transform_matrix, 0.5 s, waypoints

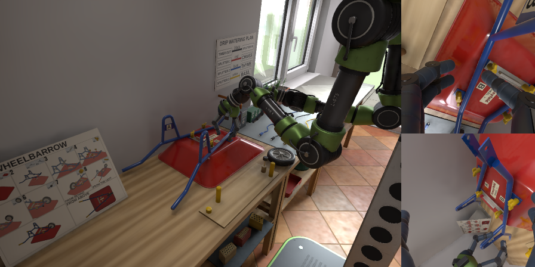R 546 -63 254, 75 51 -43, -51 2 -86, 126, tips 0 -88 138, 12 86 139, -12 87 139. L 510 160 196, 7 5 -100, 90 43 8, 36, tips 0 27 145, 12 -26 147, -12 -26 146. Base. Camera -59 967 730, 58 -66 -48, -75 -66 1
right matrix: 0.427 -0.507 0.749 0.546 -0.863 0.020 0.506 -0.063 -0.271 -0.862 -0.429 0.254; gripper: 0.126; thumb: 0.000 -0.088 0.138; index: 0.012 0.086 0.139; middle: -0.012 0.087 0.139
left matrix: -0.431 0.900 0.071 0.510 0.903 0.428 0.045 0.160 0.010 0.083 -0.996 0.196; gripper: 0.036; thumb: 0.000 0.027 0.145; index: 0.012 -0.026 0.147; middle: -0.012 -0.026 0.146
base: 0.000 0.000 0.000

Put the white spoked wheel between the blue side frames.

right matrix: 0.848 -0.432 0.307 0.487 -0.466 -0.333 0.820 -0.021 -0.252 -0.839 -0.483 0.222; middle: -0.012 0.086 0.139
left matrix: -0.619 0.786 0.001 0.391 0.786 0.619 0.002 0.192 0.001 0.002 -1.000 0.180
